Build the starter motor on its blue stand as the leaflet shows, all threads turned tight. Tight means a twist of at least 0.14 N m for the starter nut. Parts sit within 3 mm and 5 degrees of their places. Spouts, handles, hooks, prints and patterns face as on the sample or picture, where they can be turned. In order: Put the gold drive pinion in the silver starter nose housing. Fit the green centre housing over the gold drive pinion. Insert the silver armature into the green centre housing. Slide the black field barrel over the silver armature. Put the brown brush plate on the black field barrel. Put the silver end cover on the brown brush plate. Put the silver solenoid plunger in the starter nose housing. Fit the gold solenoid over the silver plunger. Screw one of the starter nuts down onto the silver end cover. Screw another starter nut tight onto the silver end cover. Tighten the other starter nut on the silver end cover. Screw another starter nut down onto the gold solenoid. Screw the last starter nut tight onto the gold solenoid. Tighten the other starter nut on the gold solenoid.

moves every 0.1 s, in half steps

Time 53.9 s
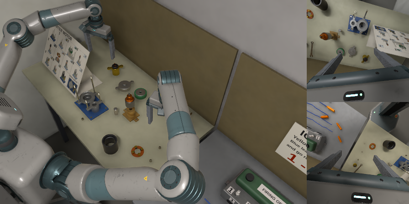C550 R513726405500600500411500545128e517665320 L433729524500600500410500545128e355674491

R496498499 L496498499
B500497495
B501489481
R500498497 B503478462
B504469446
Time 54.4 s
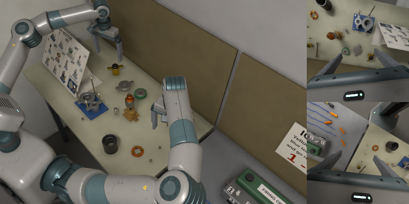C550 R520725394501600499414501551128e519665311 L448729518501600499414501551128e365674491

B504463436
B503461433
B503463437
B503469448
B502479463
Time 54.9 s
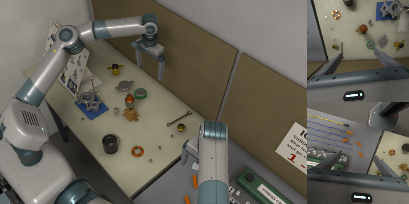C550 R543726352499600501427499568128e522665272 L499729488499600500427499568128e411674481

B501491482
hold
hold
hold
hold
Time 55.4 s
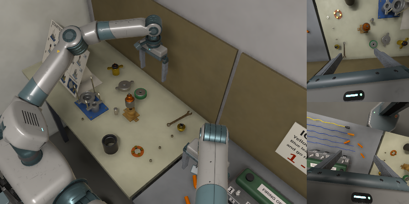C550 R542725351500600500428500569128e521664268 L500729488500600500428500569128e417674479

hold
hold
hold
hold
hold
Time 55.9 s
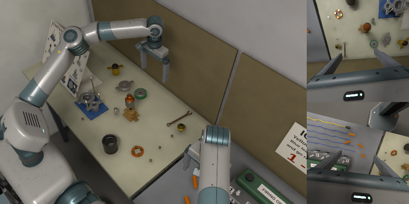C550 R543726349500600500428500569128e521665267 L501729487500600500428500569128e417674479

hold
hold
hold
hold
L508518489
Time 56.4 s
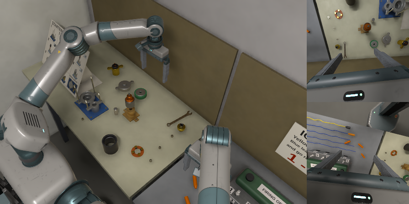C550 R543726349500600500428500569128e521665267 L501729487500600500428500569128e417674479

L525540475500502500500
L545570458
L559588448500504500500
L568602441e566554474
L570606437501504498500e571556470
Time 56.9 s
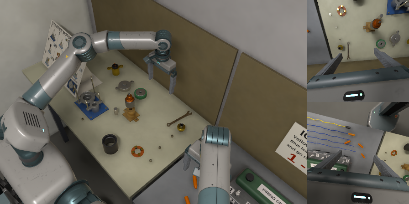C550 R543726349500600500428500569128e521665267 L511743479499600500429500570128e425681477

L571606436501504498500e572558463
L571606436e573566460
L571606436499504497500e579568454
L571608436498504499500
L571606436499506497500
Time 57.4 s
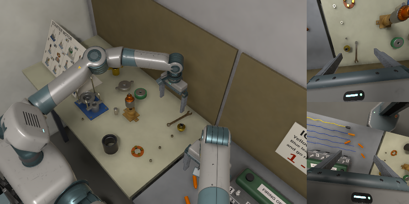C550 R543726349500600500428500569128e521665267 L525764467499600500431500572128e438692469

L567602438
L559590445501504498500
L547574455
L530548469
hold
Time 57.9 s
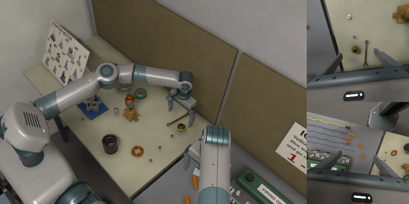C550 R543726349500600500428500569128e521664267 L536779458500600500432500574128e450705459

hold
hold
hold
hold
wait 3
L493496501
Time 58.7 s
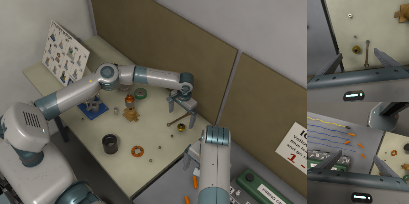C550 R543726349500600500428500569128e521665267 L536780457500600500432500574128e450706458

hold
hold
hold
hold
L500518496500502500460
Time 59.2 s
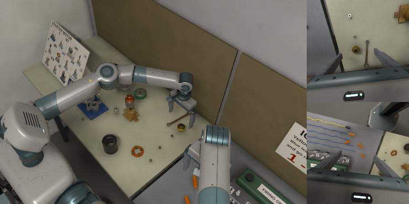C550 R543726349500600500428500569128e521665267 L536780457500600500432500574128e450705459

L506538492500502500460
L507558490500502500460e518538480
L508564493501502498462
L505556496
L499546497
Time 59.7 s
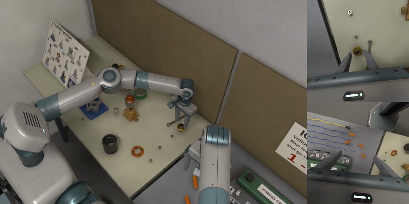C550 R543726349500600500428500569128e521664267 L537789456500600500433500574050e452711457

L496528498
L496514500500500500500
hold
hold
hold
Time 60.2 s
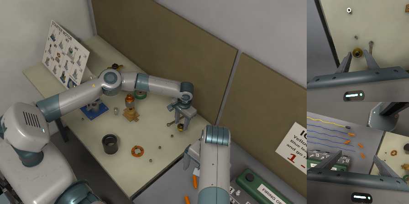C550 R543726349500600500428500569128e521664267 L537793456500600500433500574050e452713457

hold
L496498498500500500460
L496498498500500500460
L496498498500500500460
L496498500500500500480
hold
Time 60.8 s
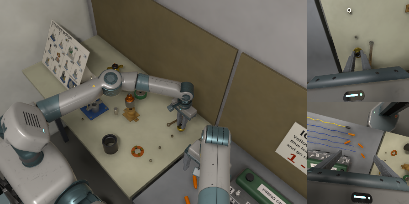C550 R543726349500600500428500569128e521664267 L537793456500600500433500575021e452713457

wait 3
L496484500
L495460502
L481432506
L454408514
L425398526e435414567
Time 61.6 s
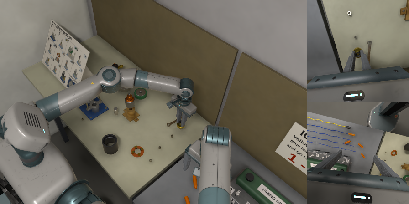C550 R543726349500600500428500569128e521664267 L536786456500600500433500574021e450708459

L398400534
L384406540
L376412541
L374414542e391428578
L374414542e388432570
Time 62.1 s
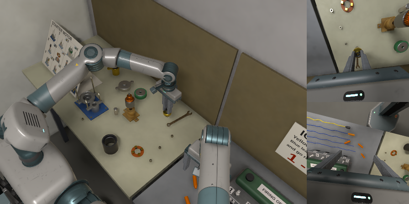C550 R543726350500600500428500569128e521665267 L516768464501600500433500575021e431692476

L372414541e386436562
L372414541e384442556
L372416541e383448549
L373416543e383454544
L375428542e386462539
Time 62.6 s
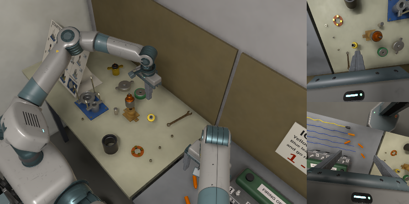C550 R543726349500600500428500569128e521665267 L493753472501600500433500574000e408680487

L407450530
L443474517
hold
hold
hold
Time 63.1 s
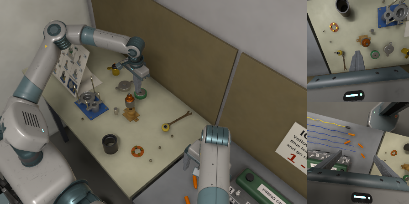C550 R543726349500600500428500569128e521665267 L482747475500600500433500575000e397676491

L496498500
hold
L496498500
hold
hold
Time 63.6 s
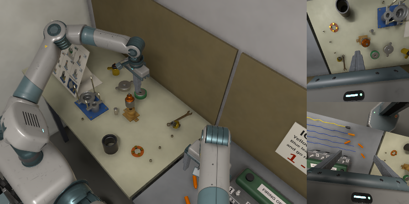C550 R543726349500600500428500569128e521665267 L481747476500600500433500574000e397676491

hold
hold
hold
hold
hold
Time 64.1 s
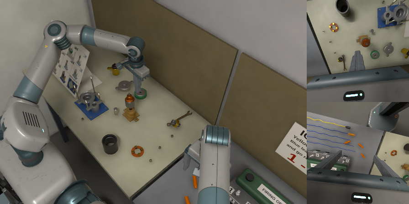C550 R543726349500600500428500569128e521665267 L481747476500600500433500575000e397676491

hold
hold
L524506493500512500540
L553514485500522500540
L582532478500536500540
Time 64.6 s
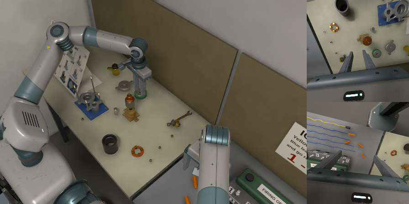C550 R543726349500600500428500569128e521665267 L486748474500600500438500579047e400677490

L597550475501544498529
L601568472501550498500e604554467
L601578472501552498500
L598584473501552498500
L597588475501552498500
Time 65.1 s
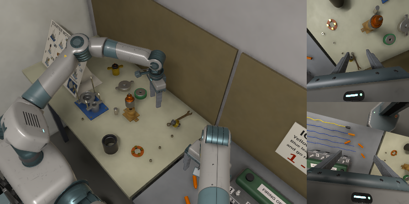C550 R543726349500600500428500569128e521665267 L505761469499600500466500594067e419687484

L597590475499554497500
L598592473499554497500
L598592473501554498500e599582433
L594590473501552498500e596582426
L580584477501546498500e583576429
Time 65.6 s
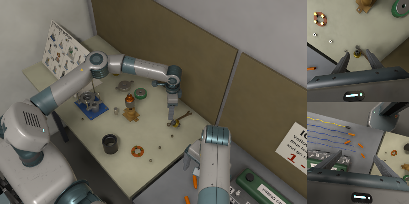C550 R543726349500600500428500569128e521665267 L524779465499600499501501600067e438702474

L562574481501540498500e567566438
L540552489
hold
L505510498501506498500
hold
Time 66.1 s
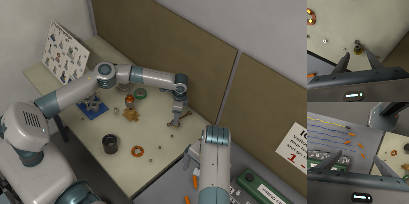C550 R543726350500600500428500569128e521664267 L531787463500600500515500599067e446710466

hold
hold
L500518500
L501536503501502498500
L499554502
L497558501
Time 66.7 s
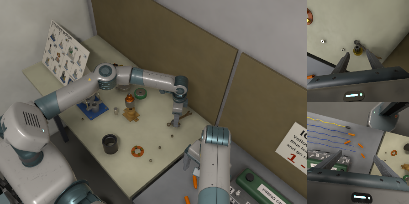C550 R543726349500600500428500569128e521664267 L531791463500600500516500599067e446713466

L497552501
L498542499
L498526499
hold
L496504500
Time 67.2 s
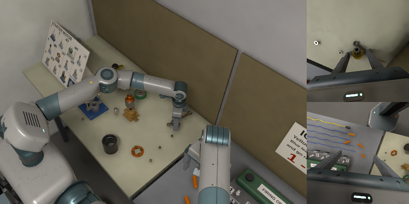C550 R543726349500600500428500569128e521664267 L532799463500600500516500599067e447718466

hold
hold
hold
L496498498500500500460
L496498498500500500460
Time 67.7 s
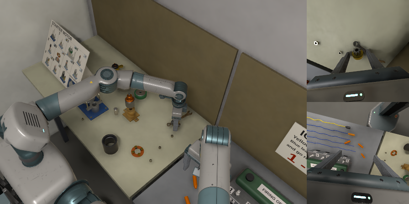C550 R543726349500600500428500569128e521664267 L531799463500600500516500599064e447718466

L498498499500500500460
L498498499500500500490
L498498499500500500490
L496498500500500500490
L496496500
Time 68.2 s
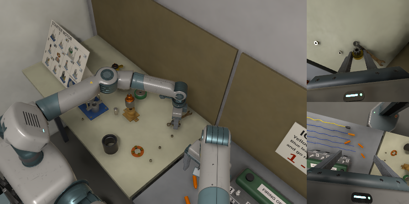C550 R543726349500600500428500569128e521664267 L532799463500600500516500599042e447718466

L492482498498496495500
L490470497498490490500
L484464496498480478500e453460554
L476468494497472471500
L470476493498468465500
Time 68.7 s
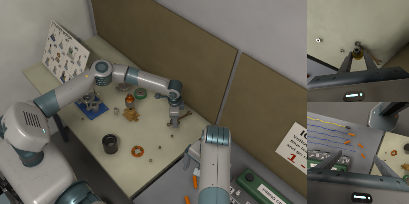C550 R543726349500600500428500569128e521665267 L530795462511599500506499600042e441713473

L466484491499466463500
L467490489499466463500
L468492488500466462500
L468494488502466462500
L468494488504464463500
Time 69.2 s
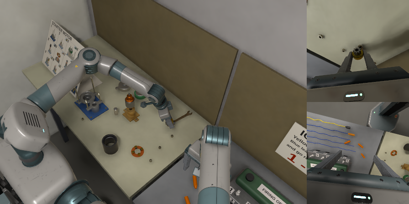C550 R543726349500600500428500569128e521665267 L524794461534594507483499599042e426707485

L467494489505466464500
L467496489507466465500
L468496492509466466500e482502513
L469496490512466465500e491512509
L471496491513466466500e500522504
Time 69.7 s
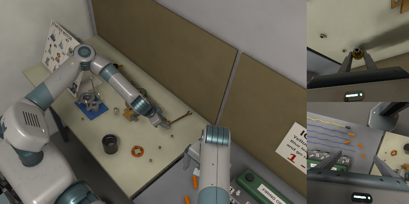C550 R543726350500600500428500569128e521665267 L519794459551583522461499592042e420705489

L471498491513466466500e509536500
L472500492515468467500e515542497
L472502494517468468500e526548489
L472504494518468471500e534550482
L473506495517470473500e540550476
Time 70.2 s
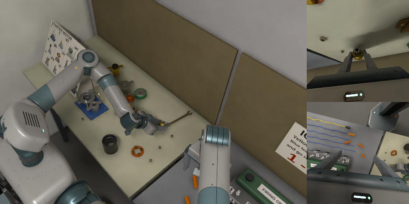C550 R543726350500600500428500569128e521665267 L514795458560568542443499582042e422712489

L480512494513478480500
L487520495
L492518498
L496512500
hold
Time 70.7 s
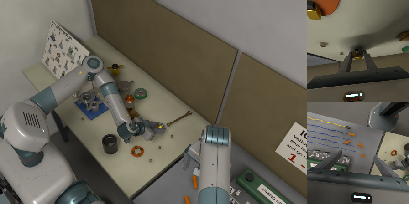C550 R543726350500600500428500569128e521665267 L512798458561562550437500577042e427719486

hold
hold
hold
L498500499500500500514
hold
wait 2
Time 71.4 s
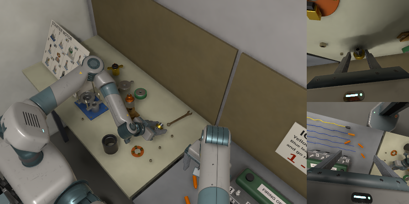C550 R543726349500600500428500569128e521665267 L512798458561562550437500577056e427719486

L496498500499500502500
L496498500493500510500
L496498500485500519500
L496500500475500530500
L496500500470500536500e488460505
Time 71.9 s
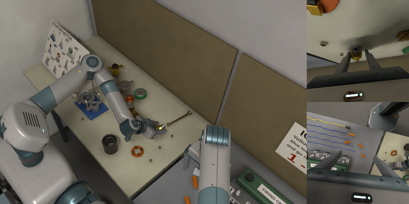C550 R543726349500600500428500569128e521665267 L512799458555569546436499577057e426717487

L495500497465500540500
L494500494465500540500
L494498494465500540500
L494498494465500540500
L496498495464500542500
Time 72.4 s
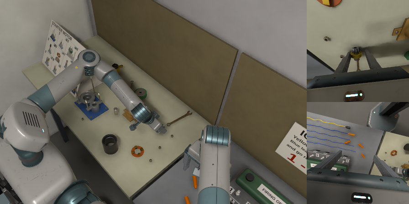C550 R543726349500600500428500569128e521664267 L511799457534590529436499577056e424711487

L494498494464500542500
L494498494464500542500
L492500494464500542500
L494500494465500540500
L494498494465500540500
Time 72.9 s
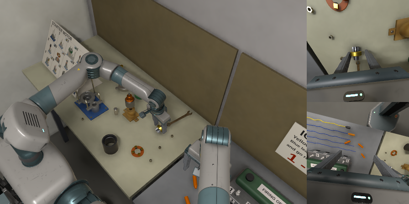C550 R543726349500600500428500569128e521664267 L510799457507600507436499577056e429714484

L494498494465500540500e553534456
L492496494465500540500
L492496494465500540500
L494496494467500541500
L493496496468500539500
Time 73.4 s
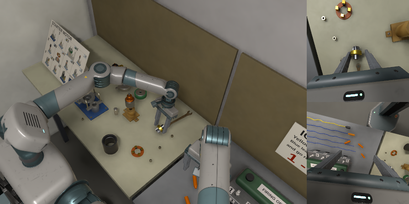C550 R543726349500600500428500569128e521665267 L510799456480597484436500577056e439721475

L493496496472500535500
L493496496480500525500
L493496496488500514500
hold
hold
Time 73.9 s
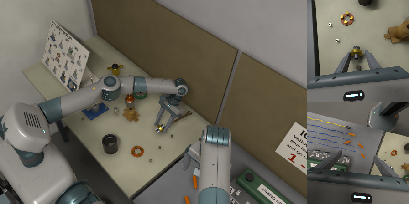C550 R543726349500600500428500569128e521665267 L509799456465589471437500577056e449728463

hold
hold
L497500494500506500460
L494500490500512500460
L494500490500512500460
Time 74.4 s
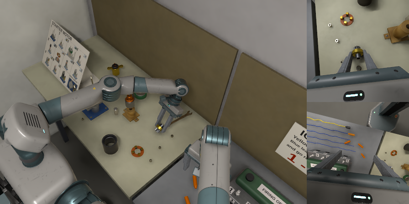C550 R543726349500600500428500569128e521665267 L509799455464589471437500578042e450728462

L495498493501508498490
L495490497506502494490
L496478500510500485490
L496472503518500475500
L499470502525500466500e436440577
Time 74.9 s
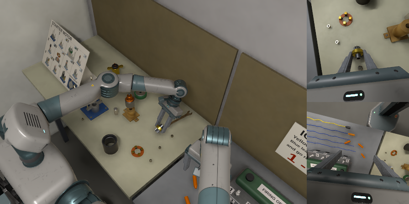C550 R543726350500600500428500569128e521665267 L509797455468592477441499581042e446725467

L499478502528500460500e436438573
L500486500530500457500
L500492500530500457500
L500494500530500457500
L502494501530500457500
